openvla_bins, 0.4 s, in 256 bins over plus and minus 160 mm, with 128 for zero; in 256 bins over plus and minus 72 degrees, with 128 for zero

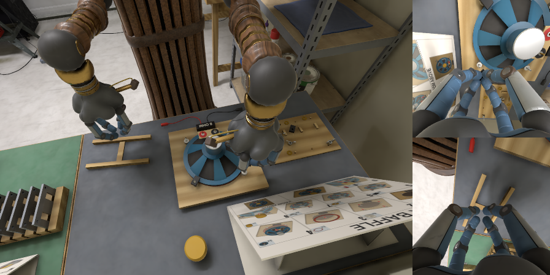R -292 -25 656, 4 56 83, -30 80 -52, 17, tips 0 -18 179, 18 0 179, 0 18 178, -18 0 179. L 121 62 574, 4 55 83, -88 -37 29, 13, tips 0 16 176, 12 1 177, 0 -16 177, -11 1 177. Base. Camera 621, -4 -56 -83

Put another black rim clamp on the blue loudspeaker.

128 128 128 128 128 128 22 128 128 128 128 128 128 128 128 128 128 128 128 122 131 127 128 126 124 0 128 130 129 131 128 130 128 125 130 125 128 130 128 128 128
